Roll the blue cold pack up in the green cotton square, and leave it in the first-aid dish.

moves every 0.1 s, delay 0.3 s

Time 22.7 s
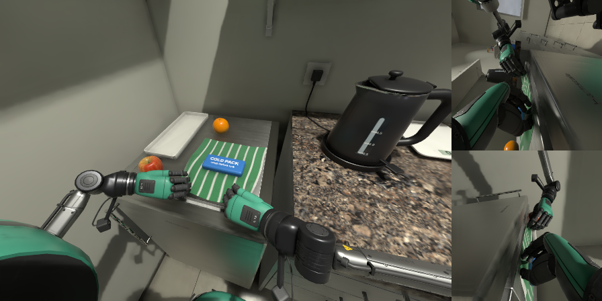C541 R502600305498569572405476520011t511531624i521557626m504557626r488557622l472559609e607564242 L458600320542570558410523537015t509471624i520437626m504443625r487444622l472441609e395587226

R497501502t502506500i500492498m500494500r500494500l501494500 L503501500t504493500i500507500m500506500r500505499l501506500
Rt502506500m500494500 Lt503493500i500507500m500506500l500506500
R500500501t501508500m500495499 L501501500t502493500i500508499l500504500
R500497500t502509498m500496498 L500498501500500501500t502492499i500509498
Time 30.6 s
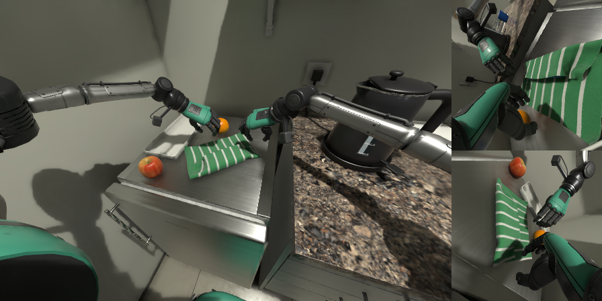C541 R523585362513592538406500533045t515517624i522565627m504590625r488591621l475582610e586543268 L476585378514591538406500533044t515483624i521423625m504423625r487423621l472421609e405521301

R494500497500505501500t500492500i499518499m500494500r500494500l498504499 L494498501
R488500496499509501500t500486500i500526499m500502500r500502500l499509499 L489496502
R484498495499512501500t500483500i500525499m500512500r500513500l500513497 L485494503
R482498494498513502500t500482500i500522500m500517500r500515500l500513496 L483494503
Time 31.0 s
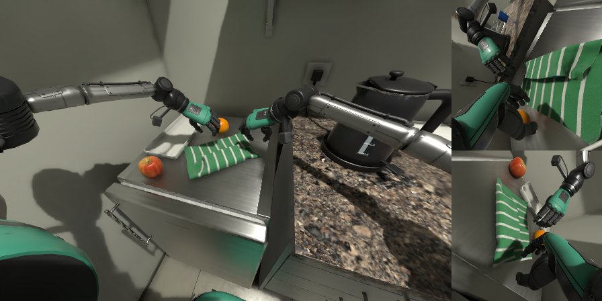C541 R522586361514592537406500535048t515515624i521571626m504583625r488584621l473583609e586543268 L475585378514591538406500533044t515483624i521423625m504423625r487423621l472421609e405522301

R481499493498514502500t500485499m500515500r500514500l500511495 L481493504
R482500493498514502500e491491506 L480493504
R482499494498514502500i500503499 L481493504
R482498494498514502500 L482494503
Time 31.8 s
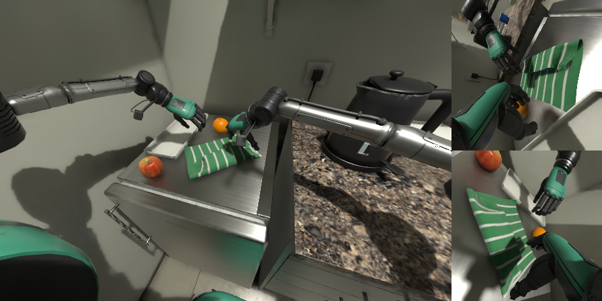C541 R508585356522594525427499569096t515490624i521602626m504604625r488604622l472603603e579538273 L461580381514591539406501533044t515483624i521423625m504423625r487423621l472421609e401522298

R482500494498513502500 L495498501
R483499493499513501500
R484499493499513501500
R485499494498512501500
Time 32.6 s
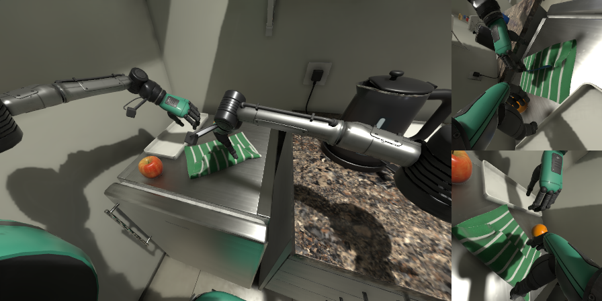C541 R494585350524596511459500591096t515490624i521602626m504604625r488604622l472603603e565537277 L457579382514591538406500533044t515483624i521423625m504423625r487423621l472421609e400522298

R500500500500500500500
R500499500
R500501500t500505501i501500500m500497500r500497500l500498501
R500509499t500506501i500498500m500495500r500495500l500496502
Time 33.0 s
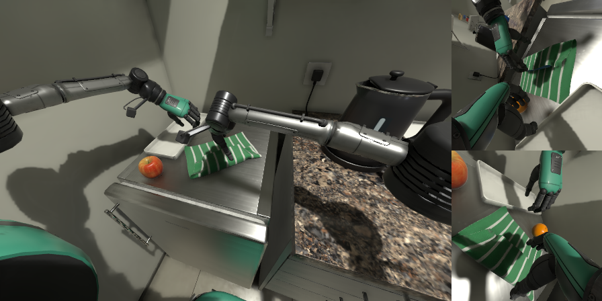C541 R493585350524597510461500592096t515490624i521602626m504604625r488604622l472603603e563537278 L457579382514591538406500533044t515483624i521423625m504423625r487423621l472421609e400522298

R500519499i500498500m500495500r500495500e500506500
R500523499i500500499e500508500
R500523500m500498500e499509500
R500520500i500504498e499510499
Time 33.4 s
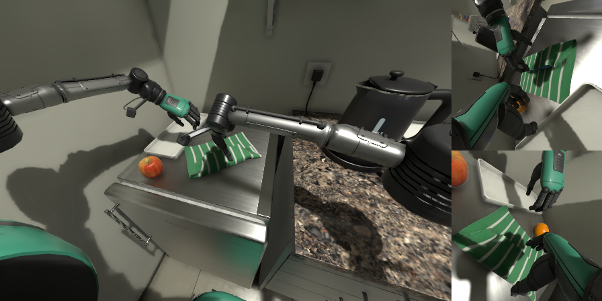C541 R493590350524597510461500592087t515495625i521596627m504600625r488599622l473597606e563539278 L457579382514591538406500533044t515483624i521423625m504423625r487423621l472421609e400522298

R500516499t500502500i500508498r500497500l499500500e499513499
R500509499t500508501i500504499m500498500
Rt500499500i500502499m499500500r500501500l499503499
Rm500501500r500502500
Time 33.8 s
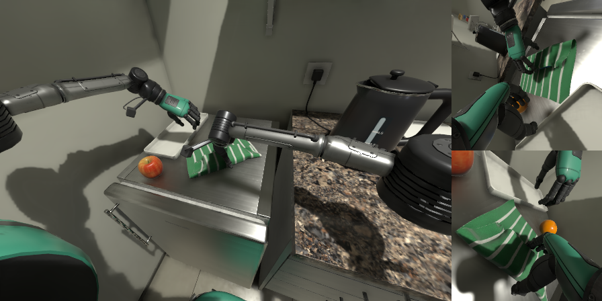C541 R493598350524597510461500592087t515497625i521600626m504598625r488597622l473595607e563543277 L457579382514591538406500533044t515483624i521423625m504423625r487423621l472421609e400522297

Ri500499499m500501500
hold
hold
hold
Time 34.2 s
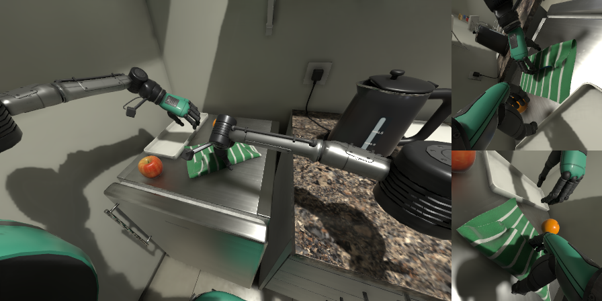C541 R493598350524597510461500592088t515496625i521599626m504598625r488599622l472598606e563544277 L457579382514591538406500533044t515483624i521423625m504423625r487423621l472421609e400522297

R500499499
hold
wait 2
R500500499t500505500i500493500m500494500r500494500l500495502
Rt500510500i500488500m500489500r500489500l501490504
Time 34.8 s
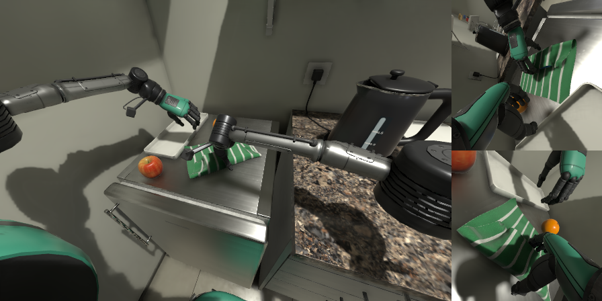C541 R493598349524597510461500592088t515495625i521598625m504598625r488599622l472598606e563544277 L457579382514591538406500533044t515483624i521423625m504423625r487423621l472421609e400522297

R499500498t500511500i500487500m500488500r500488500l500488503
Rt500510499i500494500m500489500r500489500l500494501
Rt500503500i500494500m500495500r500495500l500497500
R499500499t500504500i500499500m500496500r500496500
R499500498t500505500i500497500m500499499r500493500l500496500
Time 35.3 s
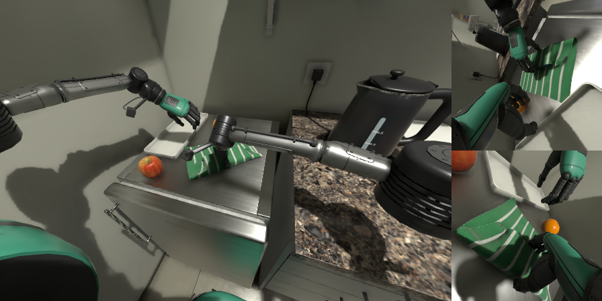C541 R492598349524597510461500592065t515505624i521586625m504585625r488586622l472585609e563544277 L457579382514591538406500533044t515483624i521423625m504423625r487423621l472421609e400522297

R499499498500502500500t500515499i500493500m500496499r500494500
R499499497500507500500t501524498i500488499m500494499
R497499497500513500500t501527497i500487499m500493499r500497500l500499500
R497499496500516500500i500487499l500499500
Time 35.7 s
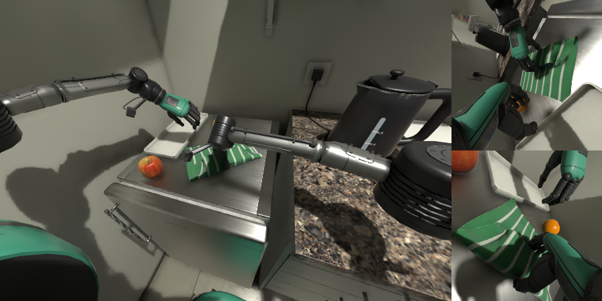C541 R492598348524597509463500593064t516505624i521584625m504584625r487585622l473582609e563544277 L457579382514591538406500533044t515483624i521423625m504423625r487423621l472421609e400522297

R496499496500517500500i500487499m500493499
R497499496500517500500r500497500l500499500
R497499496500516500500i500486499
R497499496500516500500t500526497
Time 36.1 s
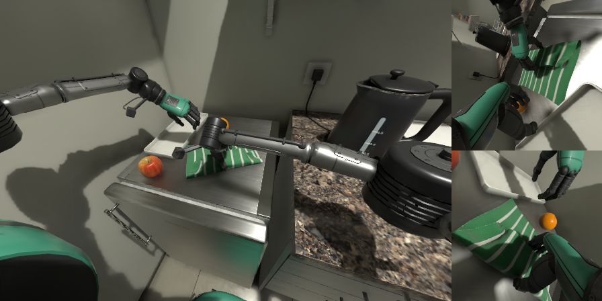C541 R491598347525597504482500598063t516506624i521584625m504584625r487585622l472581609e557544278 L457579382514591538406500533044t515483624i521423625m504423625r487423621l472421609e400522297

R497499496500517500500
R497499496500517499500
R497499496500516499500
R497499496500516500500e480497499
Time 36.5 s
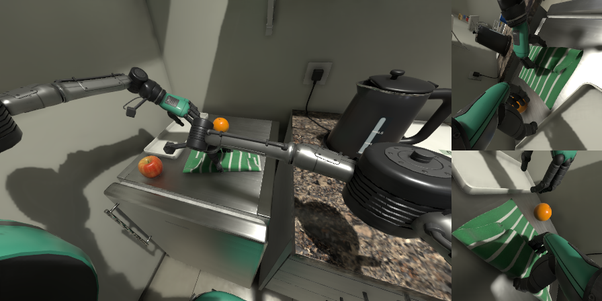C541 R490598345525597498506500600063t516506624i521584625m504584625r487585622l472580609e550545278 L457579382514591538406500533044t515483624i521423625m504423625r487423621l472421609e400522297

R498499496500516500500
R499499497500510500500
hold
hold
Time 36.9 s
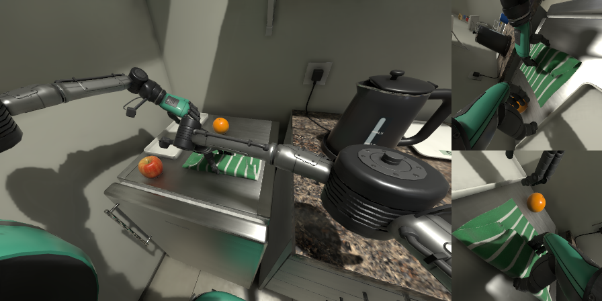C541 R489598344525597492530500595063t516506624i521584625m504584625r487586622l472580609e542545278 L457579382514591538406500533044t515483624i521423625m504423625r487423621l472421609e400522297

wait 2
R500498500t500521499i500490500m500495500r500499500l500502500
Rt499507501i500501501m500504501r500505500l500510499
R500497500t499493500i500511500m500511500r500511500l500513498
R500497500t499489500i500511500m500512500r500511500l500514497
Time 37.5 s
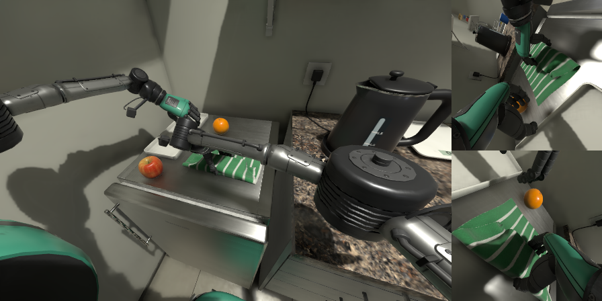C541 R489598343524597492533500595063t516506624i521584625m504584625r487586622l472581609e541545278 L457579382514591538406500533044t515483624i521423625m504423625r487423621l472421609e400522298

R500496500t499487499i500511499m500510499
R500489501t500494500i500505500m500504500l500504498
R500480501500499500500t500499500i500501500l500502499
R501473502500494500500
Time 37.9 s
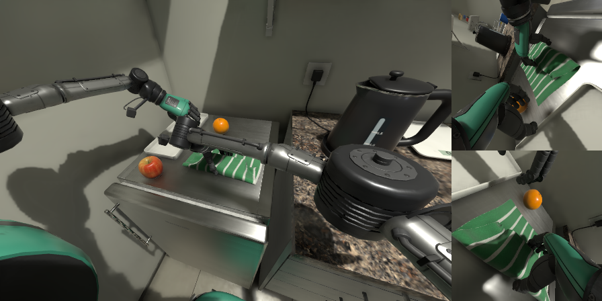C541 R489597344524597492533500595086t515496624i521597625m504597625r487598622l472596607e541545278 L457579382514591538406500533044t515483624i521423625m504423625r487423621l472421609e400522298

R502472503500490500500
R502482502500492500500
hold
hold
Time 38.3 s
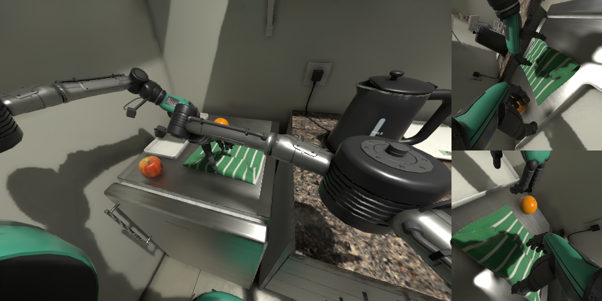C541 R489586345525597494524500597086t515496625i521597626m504598625r487598622l473596606e544540279 L457579382514591538406500533044t515483624i521423625m504423625r487423621l472421609e400522298

hold
hold
R509499504500489499500t500502500i500498500m500497500r500498500l500497501 L506501498
R519499509501477498500t500507500i500492500m500492500r500493500l500492503e537497501 L511503497
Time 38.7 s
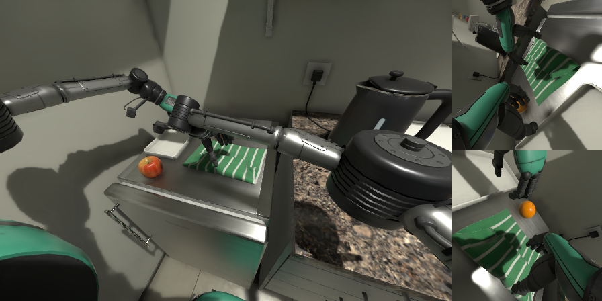C541 R489586345525597494523500597086t515496625i521597626m504598625r487598622l473596606e545540279 L457579382514591538406500533044t515483624i521423625m504423625r487423621l472421609e400522298

R525499511502471497500t500511500i500489500m500488500r500489500l500488502e546496499 L514504497
R525499511502471497500t500510500i500489500m500488500r500489500l499488501 L514503498
R523498510502471497500t500510500i500489500m500488500r500489500 L514503498
R523499510502471498500t500510500i500490500m500495500r500489500l500498499 L513504497
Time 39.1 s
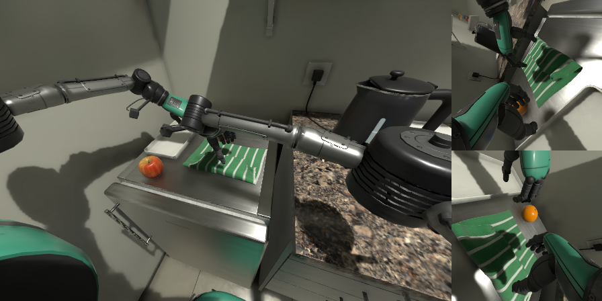C542 R497585349529596504491498600068t515505625i521588626m504588625r487589622l473584610e556538278 L461580381514591538406500533044t515483624i521423625m504423625r487423621l472421609e401522298

R524499510502471498500t500509500i500496500m500495500r500495500l500499500 L513504497
R525499511502471498500t500502500i500497500m500496500r500496500 L513504497
R525499511501471497500t500502500e529500488 L514504498
R524500511501471497500t500504499i500495499e524499489 L514504498
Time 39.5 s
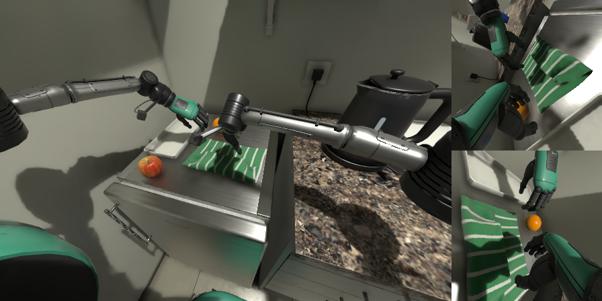C541 R505585353528594517455497589049t515515625i521578626m504580626r487579622l473579609e573539275 L466581380514591538406500533044t515483624i521423625m504423625r487423621l472421609e402522299

R524499511502472498500t500501500i500499500 L513504497
R525499511502472498500t500501500 L512504497
R525499511501472497500 L513503497
R522500510501474497500 L512503498
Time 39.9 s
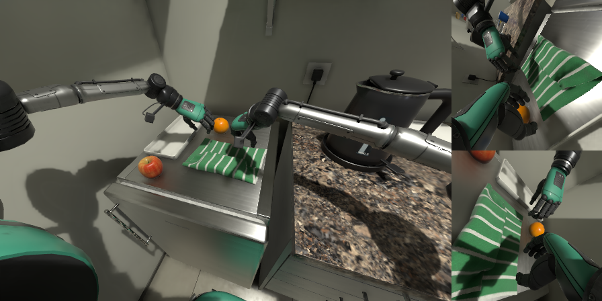C541 R516585359521593532419498559043t515518624i521575625m504576625r487577622l472579610e584540270 L472584379514591538406500533044t515483624i521423625m504423625r487423621l472421609e404522300

R513500506501484499500 L507502499
R504500502501494500500
R500499500
hold
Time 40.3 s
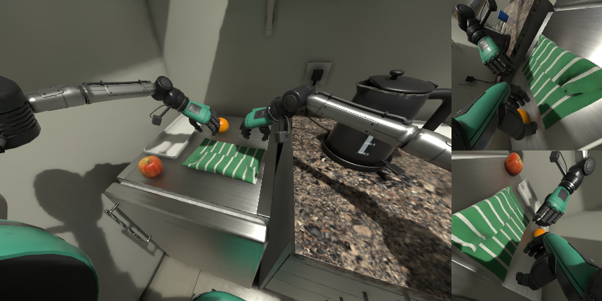C541 R523585362513592538406500534044t515517625i521576626m504576625r487577622l472579610e586543269 L476585379513591538406500533044t515483624i521423625m504423625r487423621l472421609e406522301

hold
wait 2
R500500500
hold
hold
